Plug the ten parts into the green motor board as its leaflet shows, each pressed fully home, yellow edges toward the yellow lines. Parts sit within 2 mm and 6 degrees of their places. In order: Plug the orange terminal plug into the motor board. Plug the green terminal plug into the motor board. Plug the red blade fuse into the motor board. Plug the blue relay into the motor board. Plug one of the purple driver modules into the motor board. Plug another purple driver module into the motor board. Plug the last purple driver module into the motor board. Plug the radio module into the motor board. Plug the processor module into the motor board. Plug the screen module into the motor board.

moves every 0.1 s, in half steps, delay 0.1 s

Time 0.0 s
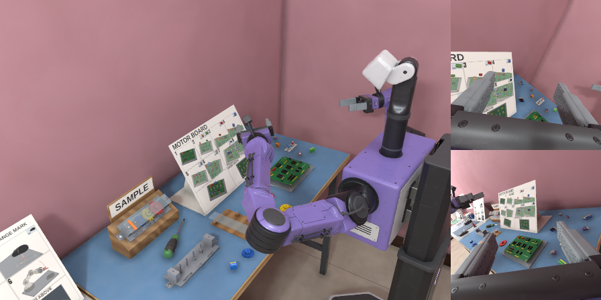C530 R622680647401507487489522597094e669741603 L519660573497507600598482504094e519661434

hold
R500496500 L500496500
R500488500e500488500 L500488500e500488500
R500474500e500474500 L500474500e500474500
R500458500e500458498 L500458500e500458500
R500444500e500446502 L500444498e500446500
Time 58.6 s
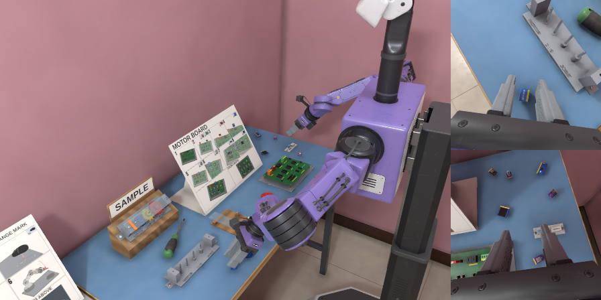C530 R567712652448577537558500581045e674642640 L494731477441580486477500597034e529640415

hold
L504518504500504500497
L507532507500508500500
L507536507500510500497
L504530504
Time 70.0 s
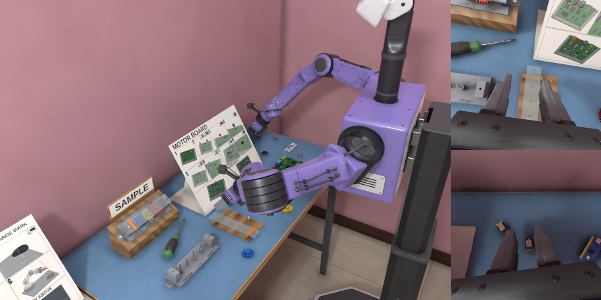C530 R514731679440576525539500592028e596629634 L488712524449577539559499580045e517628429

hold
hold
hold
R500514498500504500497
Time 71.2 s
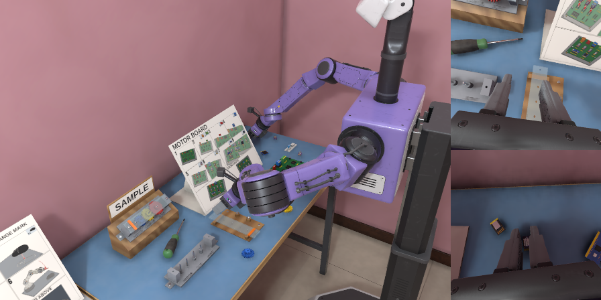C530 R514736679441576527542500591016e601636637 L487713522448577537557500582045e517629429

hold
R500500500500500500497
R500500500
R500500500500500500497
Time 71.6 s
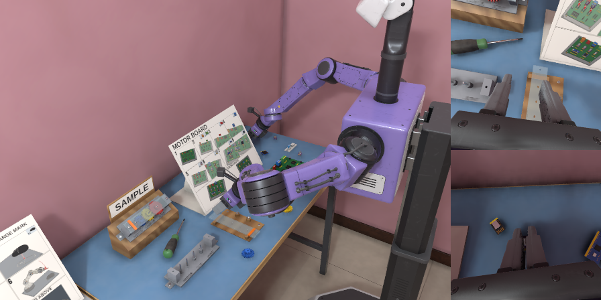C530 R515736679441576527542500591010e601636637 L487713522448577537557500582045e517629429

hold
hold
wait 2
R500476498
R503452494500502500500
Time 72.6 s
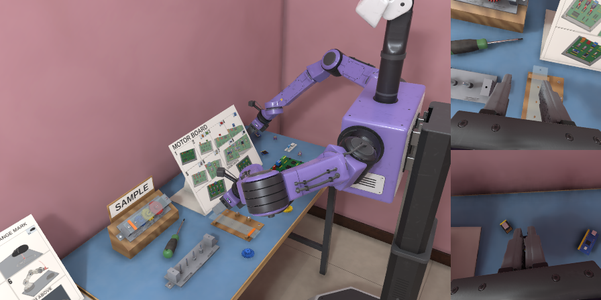C530 R517723674442576529544500590008e610626641 L487713522448577537557500582045e517629429

R543440382500506500500
R546458372500508500500
R549476366500508500500
R551488364500508502500
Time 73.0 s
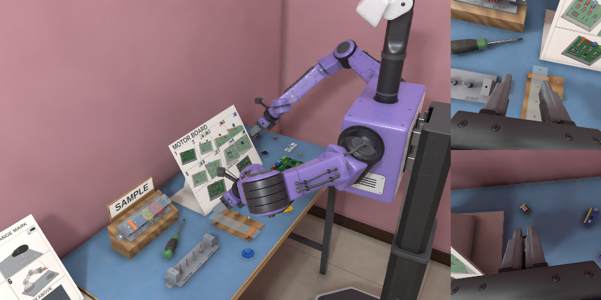C530 R524716655443576531548500588008e620621644 L487713522448577537557500582045e517629429

R553494364500508502500
R555498365500508502500
R555500365500508500500
R555502365
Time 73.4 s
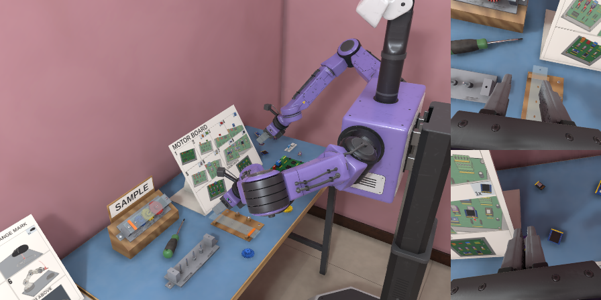C530 R531715637444576534551500586008e622621645 L487713522448577537557500582045e517629429

R553506364500506500500
R553512366500508500500
R552522372500508500500
R547532382500508500500
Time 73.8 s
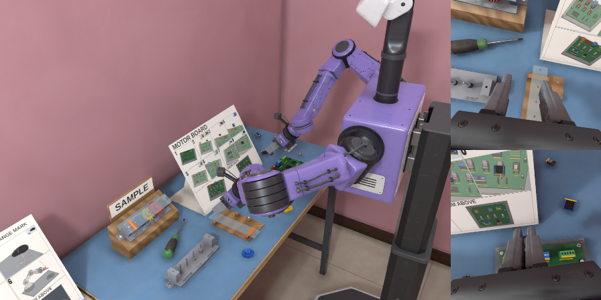C530 R539716616445576536554500584008e616620643 L487712522448577536557500582045e517629429

R539544403
R529552428500504500500
R518552458
R510546479498502500500
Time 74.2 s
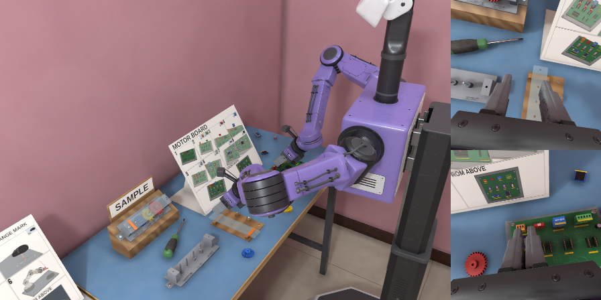C530 R545724601446575538557500582008e602626637 L487713522448577537557500582045e517629429

R505530492
R502518496
Re492498495
hold
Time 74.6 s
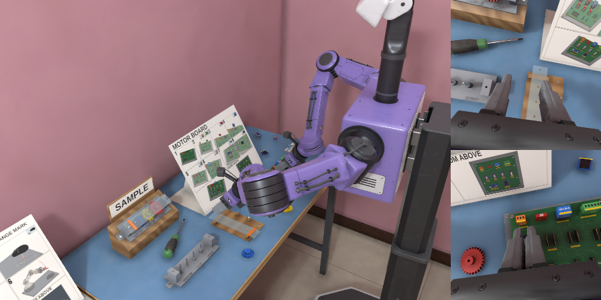C530 R546727600447576537558500582008e600629636 L487713522448577537557500582045e517629429

R500500500
hold
hold
hold
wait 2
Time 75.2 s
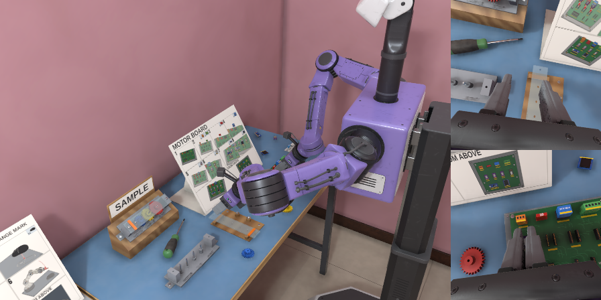C530 R546728600447576537558500582008e599628636 L487713522448577537557500582045e517629429

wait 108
R500502500505500507500
R500504500511500513500
R500506500
R500508500507500509500
R502506498
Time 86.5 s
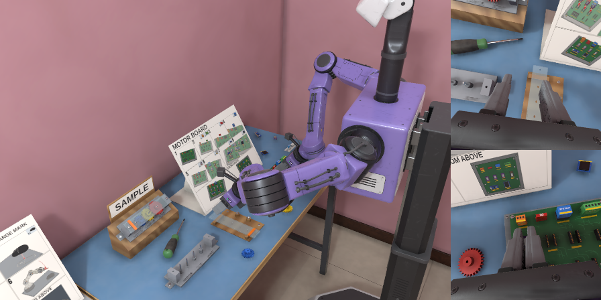C530 R546728600443572540557500582008e597630634 L487713522448577537557500582045e517629429

R504506496500500500500
R502508498495500493500
R500510500489500487500
R498512500489500487500
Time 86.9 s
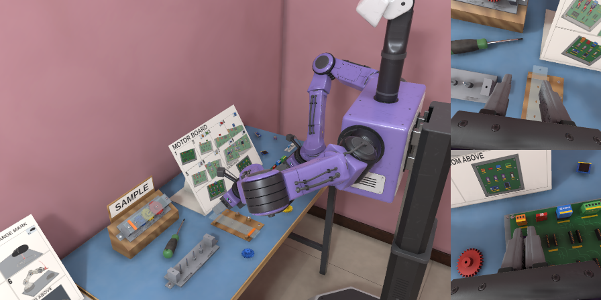C530 R546729600442571541558500582008e596630634 L487713522448577537557500582045e517629429

R498514502
hold
hold
hold
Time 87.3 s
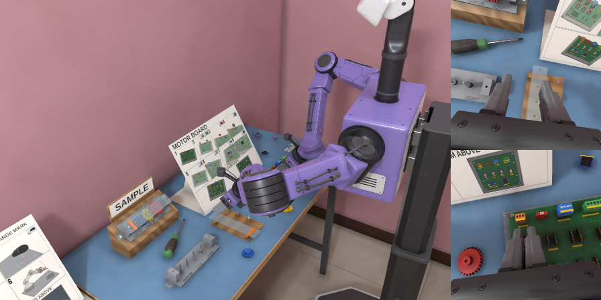C530 R546729600446575538558500582008e598630635 L487712522448577537557500582045e517629429

hold
R500516502
R500522502
hold
hold
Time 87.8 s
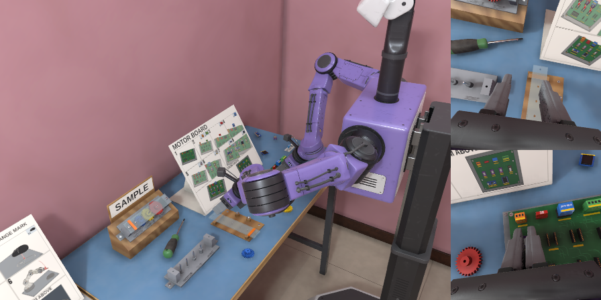C530 R546730600446575538558500582009e598631635 L487712522448577537557500582045e517629429

R500516500
hold
hold
hold
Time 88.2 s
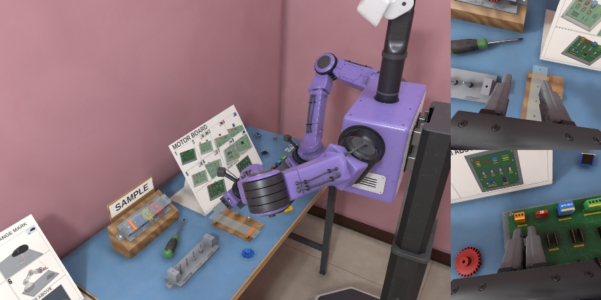C530 R546731600446575538558500582008e598631635 L487712522448577537557500582045e517629429

R500508500
R500502500498500498511
hold
hold
hold
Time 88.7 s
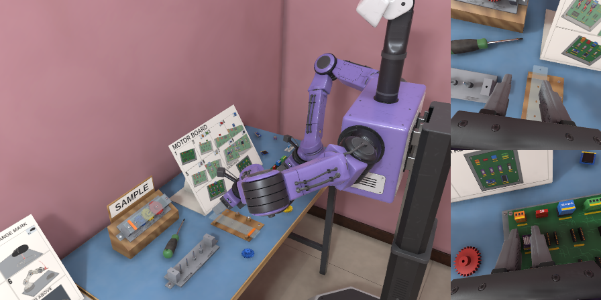C530 R546731600446575538558500582019e598631635 L487713522448577537557500582045e517629429

R500494500
R500484500
R502470502500502498500
R509464515500512498500
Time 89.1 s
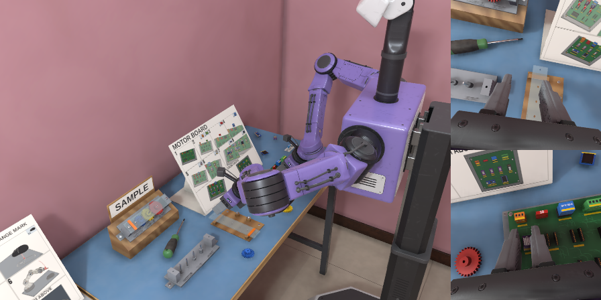C530 R546730600447576538558500582019e598631635 L487712522448577537557500582045e517629429

R519464532498522498500
R531472551498536500500
R540480568496544500500
R545490577496550500500
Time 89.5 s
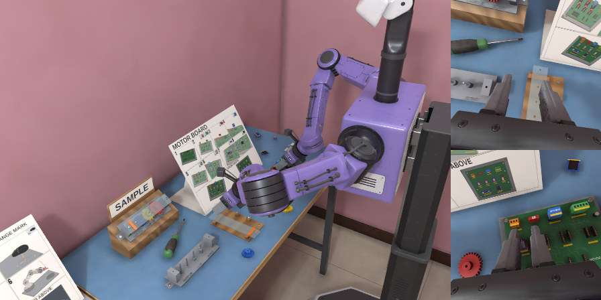C530 R548725604451576542565500576019e602627637 L487713522448577537557500582045e517629429

R547494581496552498509
R549498581496554498500
R549498581496554498500
R551498579496554498500
